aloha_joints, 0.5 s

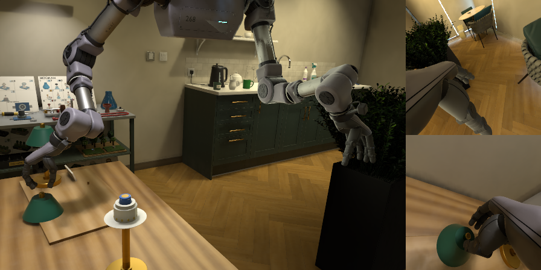R joints -43 31 97 -7 -74 131, 99 -546 873, 1 0 -100, -34 -94 -1, 32, tips 15 23 124, 23 70 125, 5 71 125, -11 40 66, -27 38 59. L joints 19 2 91 147 101 -91, 534 282 1016, 19 -4 -98, 8 -100 5, 96, tips 15 12 123, 26 -105 124, 5 -106 125, -16 -106 122, -40 -102 103. Torso joints 660. Base. Camera 1093 -501 1303, -86 43 -27, 43 90 5
[0.328, 0.033, 1.595, 2.558, 1.761, -1.592, 1.00, 0.015, 0.012, 0.123, 0.026, -0.105, 0.124, 0.005, -0.106, 0.125, -0.016, -0.106, 0.122, -0.040, -0.102, 0.103, -0.748, 0.536, 1.701, -0.119, -1.288, 2.279, 0.34, 0.015, 0.023, 0.124, 0.023, 0.070, 0.125, 0.005, 0.071, 0.125, -0.011, 0.040, 0.066, -0.027, 0.038, 0.059, 0.660, 0.000, 0.000, 0.000]

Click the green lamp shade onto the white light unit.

[0.328, 0.033, 1.595, 2.557, 1.760, -1.592, 1.00, 0.015, 0.012, 0.123, 0.026, -0.105, 0.124, 0.005, -0.106, 0.125, -0.016, -0.106, 0.122, -0.040, -0.102, 0.103, -0.756, 0.533, 1.669, -0.126, -1.252, 2.288, 0.33, 0.015, 0.022, 0.124, 0.023, 0.070, 0.125, 0.005, 0.071, 0.125, -0.011, 0.041, 0.065, -0.027, 0.038, 0.059, 0.660, 0.000, 0.000, 0.000]
